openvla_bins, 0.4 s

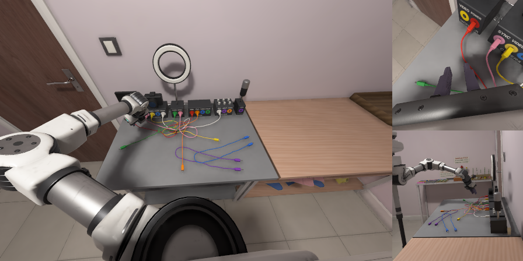R -342 -47 745, -43 34 83, 57 -61 55, 26. Base. Camera 1412, 0 -67 -74

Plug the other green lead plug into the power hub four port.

121 146 114 128 90 86 60 128 128 128
